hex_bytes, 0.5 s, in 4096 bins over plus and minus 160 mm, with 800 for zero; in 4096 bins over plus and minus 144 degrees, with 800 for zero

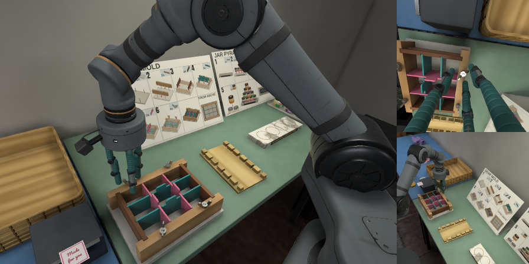R -145 454 412, 0 100 0, -100 0 2, 44. Base. Camera 539, 5 57 82, 100 -8 0

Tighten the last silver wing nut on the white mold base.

7F87FC8037FE800486A8E800800800
